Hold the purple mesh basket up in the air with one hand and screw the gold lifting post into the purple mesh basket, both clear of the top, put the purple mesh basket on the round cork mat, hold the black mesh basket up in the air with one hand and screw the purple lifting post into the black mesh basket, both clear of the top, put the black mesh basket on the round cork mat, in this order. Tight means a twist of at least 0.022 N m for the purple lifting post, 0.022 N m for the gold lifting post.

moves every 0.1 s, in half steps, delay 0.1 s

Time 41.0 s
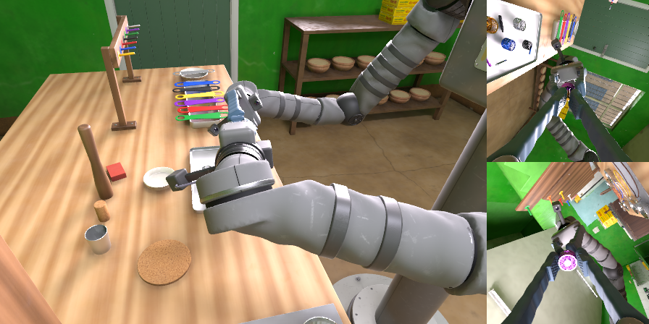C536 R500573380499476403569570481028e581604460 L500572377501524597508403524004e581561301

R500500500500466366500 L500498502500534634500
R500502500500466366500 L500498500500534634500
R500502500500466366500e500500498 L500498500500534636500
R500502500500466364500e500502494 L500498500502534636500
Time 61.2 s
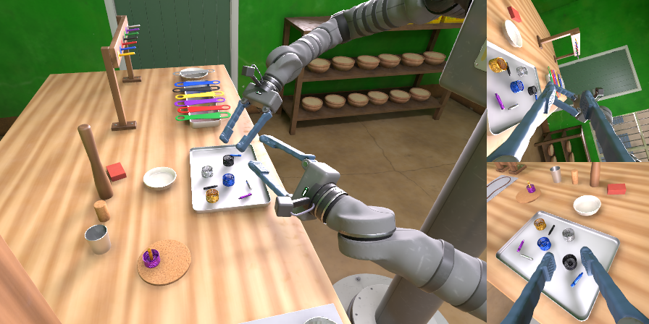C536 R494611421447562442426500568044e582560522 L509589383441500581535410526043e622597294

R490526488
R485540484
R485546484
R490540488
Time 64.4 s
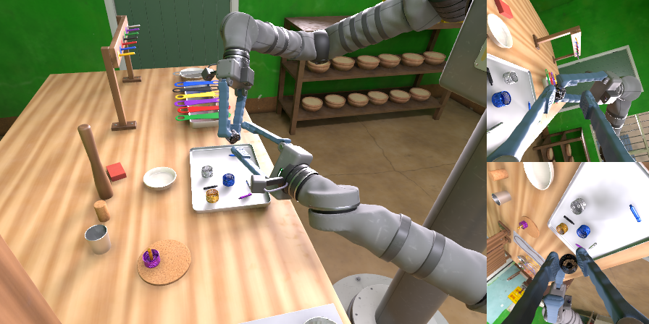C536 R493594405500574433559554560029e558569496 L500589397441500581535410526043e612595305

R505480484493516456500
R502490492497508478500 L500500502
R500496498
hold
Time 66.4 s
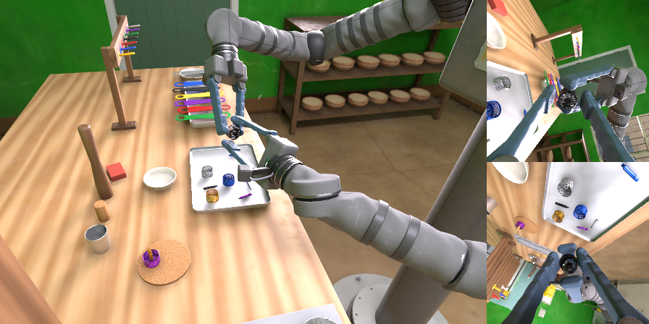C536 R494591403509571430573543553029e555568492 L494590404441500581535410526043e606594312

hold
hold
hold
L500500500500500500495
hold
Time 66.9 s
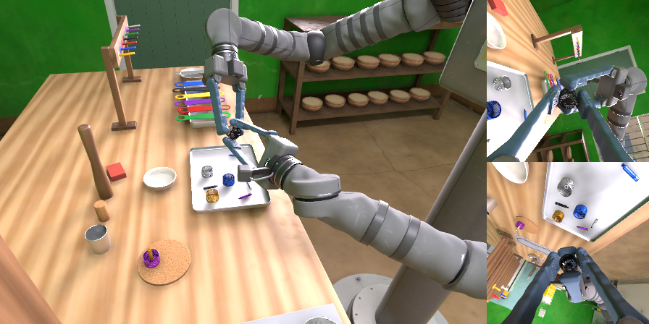C536 R494591403509571430573543553029e555568492 L494590404441500581535410526028e606594312

hold
R500500500500500500510
hold
hold
hold
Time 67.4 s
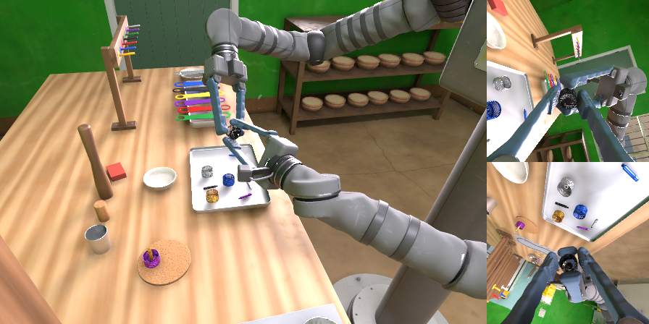C536 R494591403509571430573543553039e555568492 L494590404441500581535410526028e606594312

R498500502 L502500498
R496500506 L504500494
R494506506506490510500 L515504479494500504500
R496516504517474525500 L529508459482500515500
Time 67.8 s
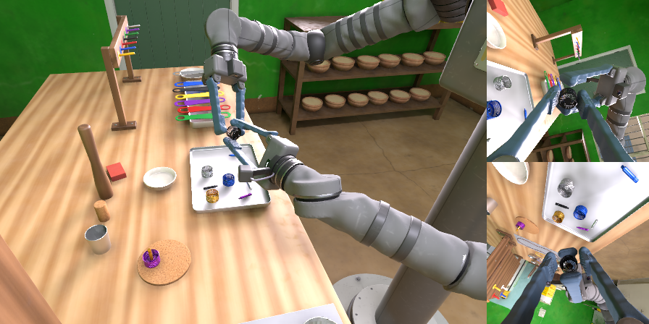C536 R493592404509572431572544554039e555568493 L495590403441501581536411527028e607594310

R504530490531452543479 L546518435461504535500
R517544467544432555500 L557530416434508558500
R530554447552416558500 L563542404414512573500
R536558439556404554500 L565548400404516579500
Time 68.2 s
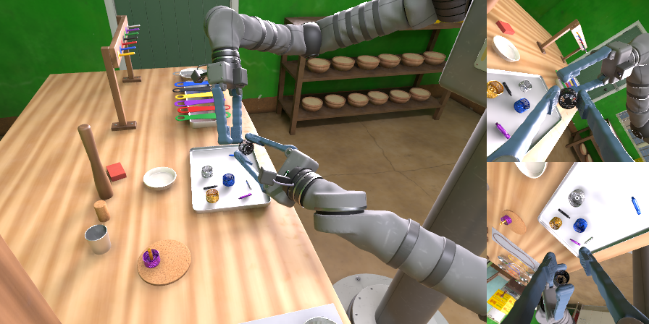C536 R496599399507588454531542585037e547560488 L504595389441511580561440553028e614592294

R538560439557400544500 L563552402400522577500
R536562439559396534500 L559554404400526575500
R530562451551412522500 L544554427416524561500
R517558471536438513500 L521554463441518540500
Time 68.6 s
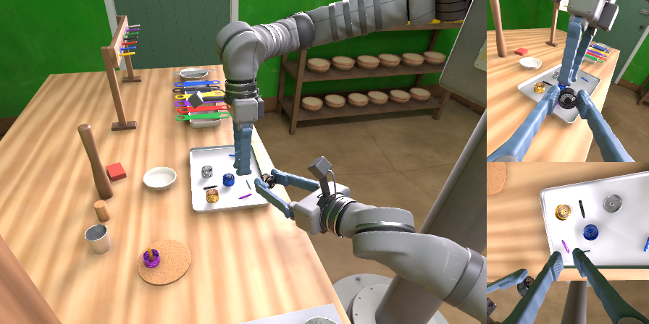C536 R502610388502600491465509593018e536551469 L515604372442531575581510558028e621582275

R508550490520468505500e493504454 L502544494469510521500
R502534498508486502500 L492528504486504508500
R502518498 L494516504
hold
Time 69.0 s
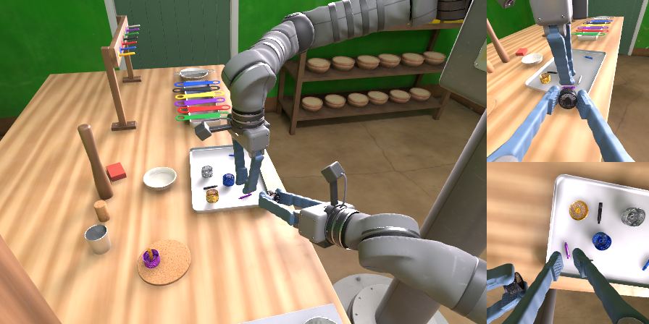C536 R503617386500600500451500587018e535552463 L515611371442536573582526552028e620581275

hold
hold
R502504500500500500491
R502510500
R502522500
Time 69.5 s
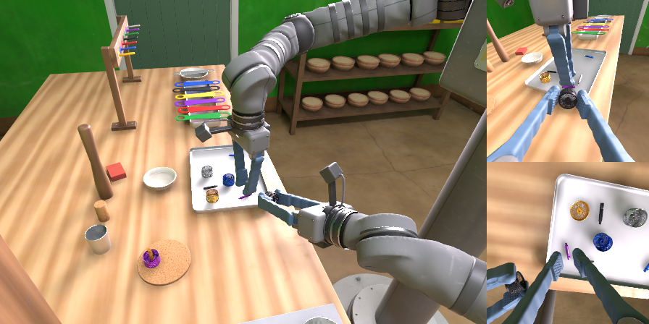C536 R503618386500600500451500587018e535552463 L515611371442536573582526552028e620582275

R500530500
R500530500
R500524500
R500516500
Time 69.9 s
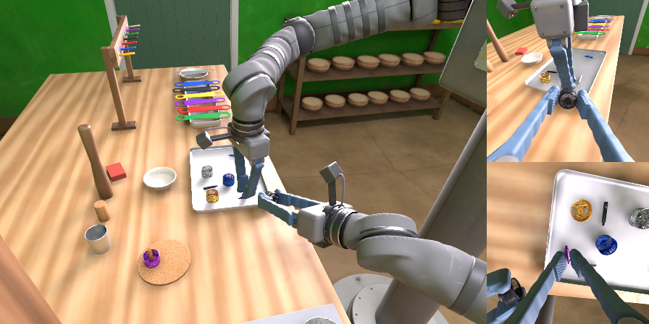C536 R503623386501600500451500587007e536555463 L515611371442536573582526552028e620582275

R500510502500498500500
R498504502500490500500
R496502504500480500500
R494502508500458500500
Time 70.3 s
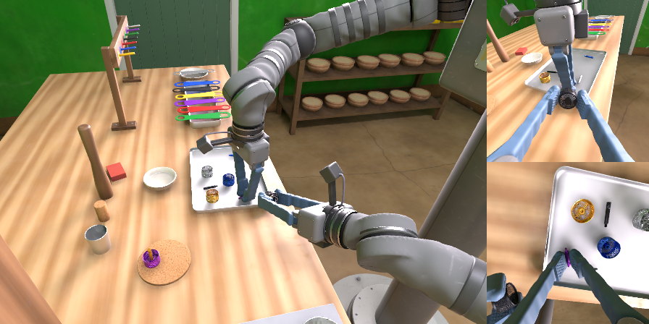C536 R503624386501600500448500585007e536555463 L515611371442536573582526552028e620582275

R490502510500432500500
R488502510498408500500
R486502508498394500500
R490502506500388500500
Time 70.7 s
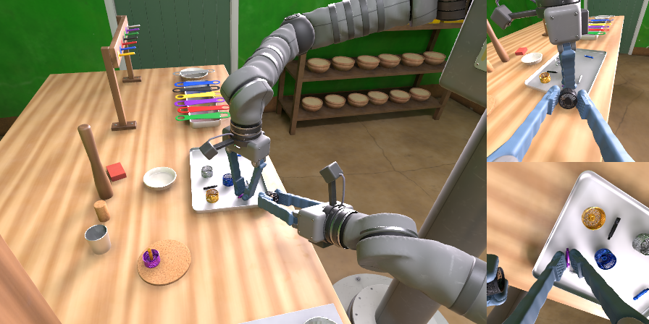C536 R502624388500600500416500555007e535550464 L515611371442536573582526552028e620582275

R492502504500388500500e492476500
R494502502500388500500e494480500
R500502502500388500500
R504502500500392500500
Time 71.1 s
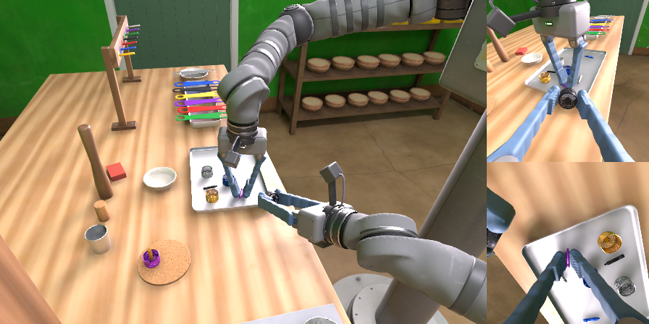C536 R500624389500600500401500487007e533545464 L515611371442536573582526552028e620582275

R506502502500402500500
R506502504500426500500 L498500504
R506502504500450498507 L492502510
R504498504496476496500 L477504527
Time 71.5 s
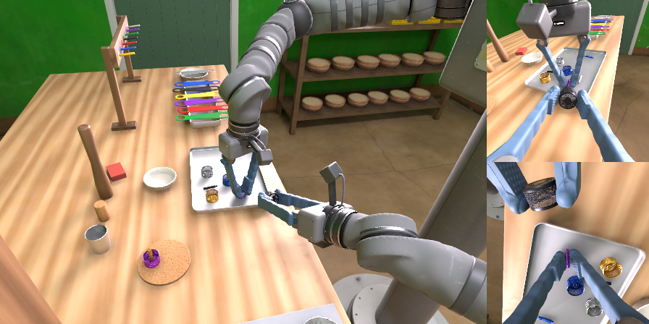C536 R501624389500600500423500436007e532542465 L514611372442536573582526552028e620582275

R500496502492492492500 L463506543
R498492502481504485500 L454508558
R494488504475508477500 L450510562
R490488510469512473500 L458508551
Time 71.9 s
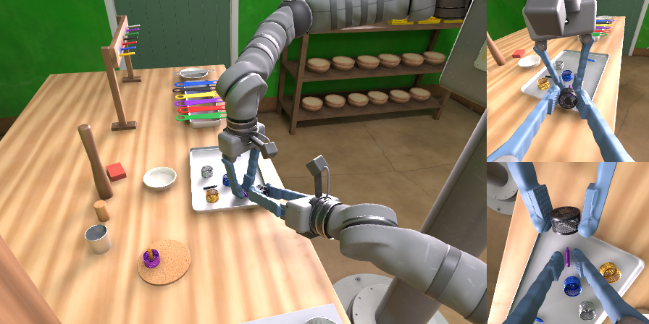C536 R502623389506600493427500432014e533543469 L508612380442535574582525552028e612584284

R488492512467512471500 L469506537
R490496510473510477500 L483504521
R494498506481506485500 L488502510
hold
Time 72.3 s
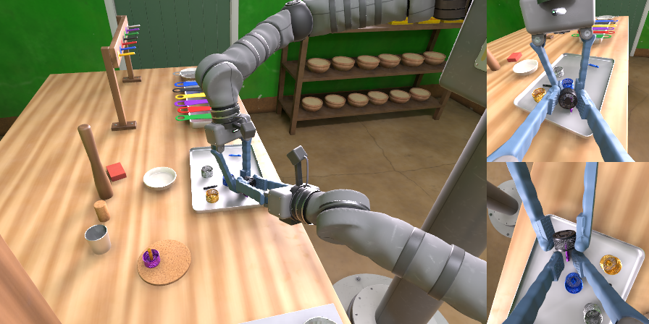C536 R500622391521594475423500437014e536547474 L503613387442536573582526552028e607584289

R500500502
L500500500
hold
hold
R500502500500504500500 L498502498
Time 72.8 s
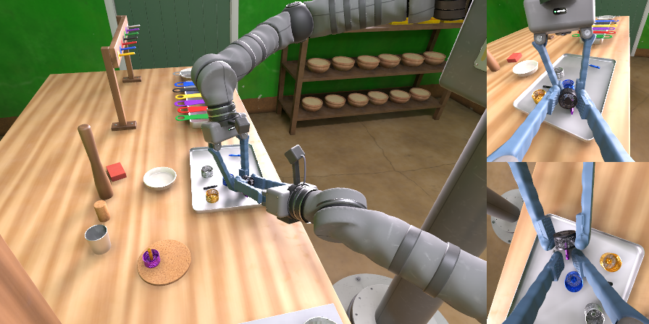C536 R500622392523593472422500437014e536547474 L502613387442536573582526552028e607584289

R500502502500508500500 L494504496
R500502502500508500500 L488512490
L484518487
L486522488
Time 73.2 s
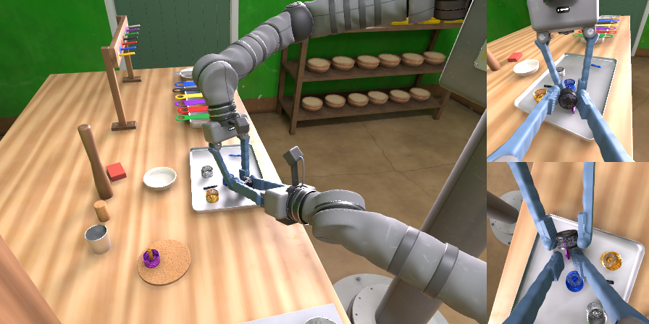C536 R500622392521593471420500440014e537547475 L501614386442536573582526552028e607584290

L492522494
L498520498
L500514500
L500508500
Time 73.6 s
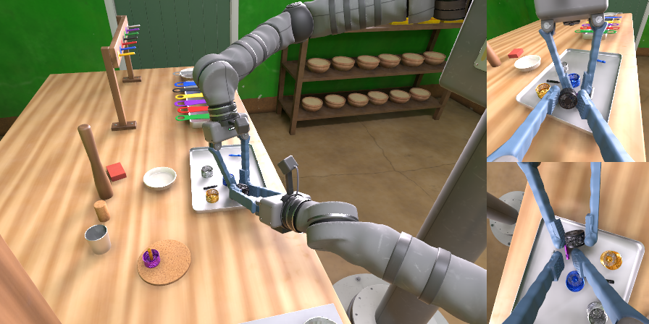C536 R500622392521593471420500441014e537547475 L499618385442536573582526552028e607585291

hold
hold
L500504498
L500506498
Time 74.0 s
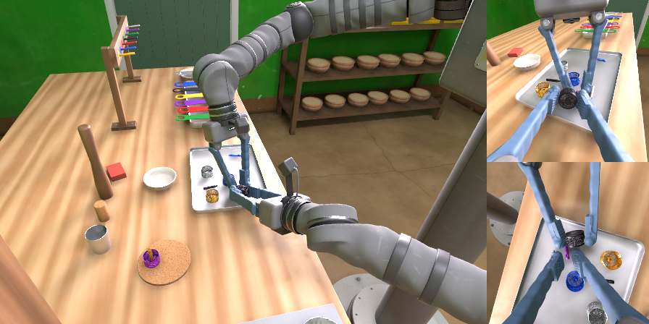C536 R500622392521593471420500441014e537547475 L499618385442535573582526552028e607585291

R502500498 L502506498
R502500496 L502506498
R502502496 L502506496
hold
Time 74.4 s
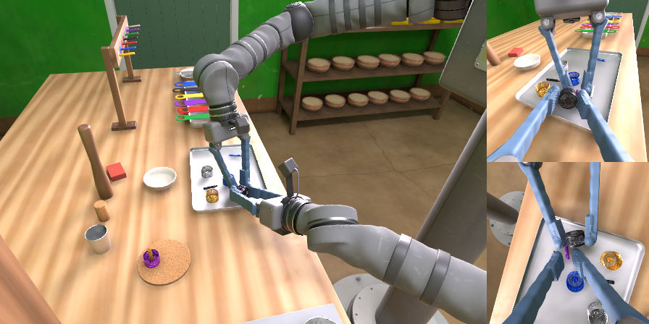C536 R500622392521593471420500441014e537547475 L500618384442535574582526552028e607585291

hold
hold
hold
L502506498
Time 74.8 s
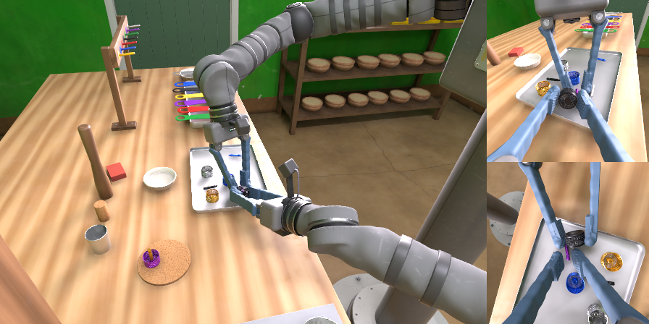C536 R500622391521593471420500441014e537548475 L500619384442535573582525552028e607585291

hold
L504506496
hold
hold
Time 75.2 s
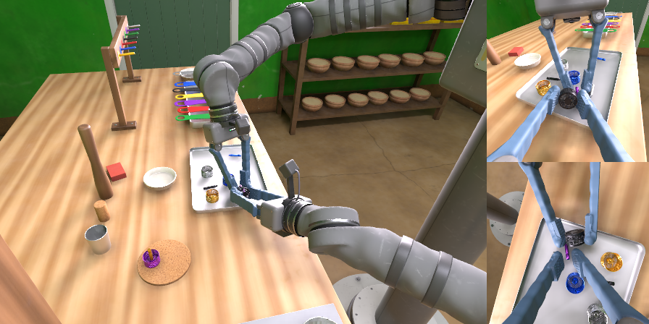C536 R500622391521593471420500441014e537548475 L500619383442535573582525552028e608585290

hold
hold
R502496498
R502494496500498500500
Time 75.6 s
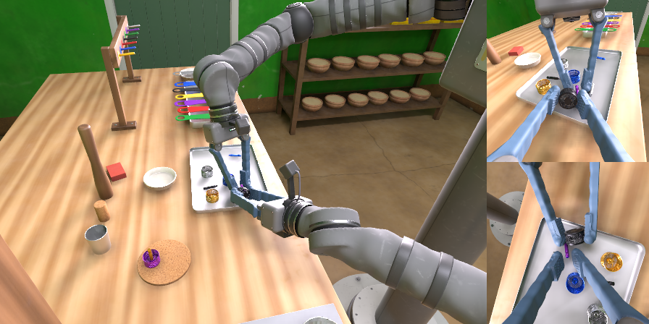C536 R500622391521593471420500441014e537547475 L500619383442536573582526552028e608585290

R502494494
R502494494500496500500
hold
hold
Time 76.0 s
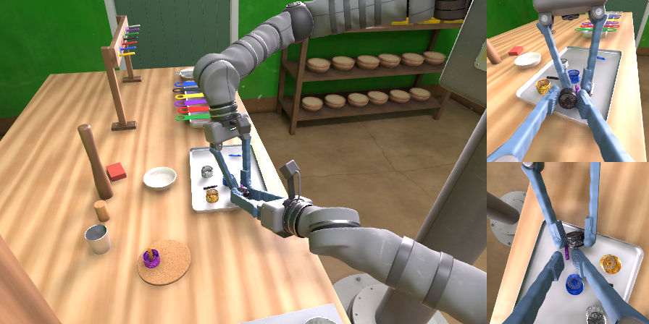C536 R500621390522593472421500439014e536547475 L500619383442536573582526552028e608585290

hold
R500500500500500500492
hold
hold
hold
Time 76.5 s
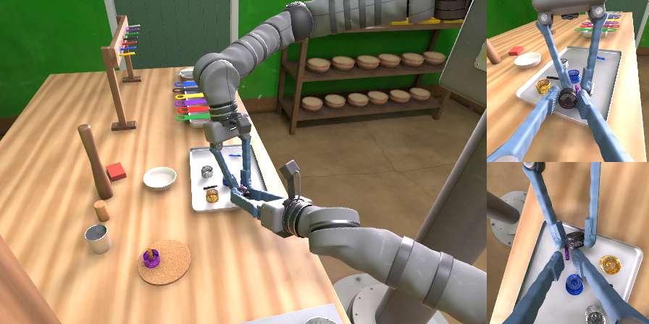C536 R500621390522593472421500439005e536547474 L500619383442536573582526552028e608585290

hold
hold
R500500500500500500497 L500498502
L500494500
L502488498
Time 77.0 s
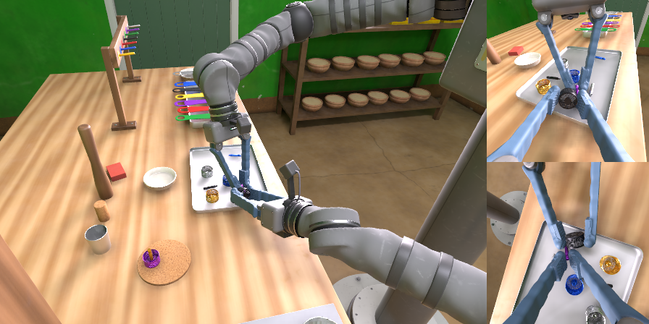C536 R500621390522593472421500439004e536547474 L500619383442536573582526552028e607585290

R498496502 L504482492502500496500
R498492502 L508464486515496483500
R496484506500502498500 L509446482533490465500
R492468508498504496500 L508430490554486442500
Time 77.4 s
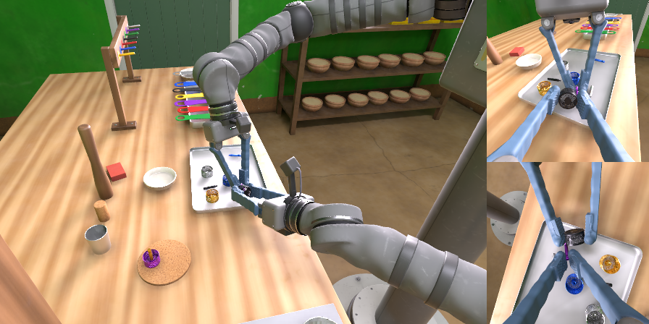C536 R500620391522593472421500439004e536546475 L501614382443535574582518555028e608584287

R488448514496506492500 L502426504570484426500
R483424519491516484500 L496424514579486415500
R481406523487526472500 L495424518581488413500
R479396523485532464500 L495424520583492411500
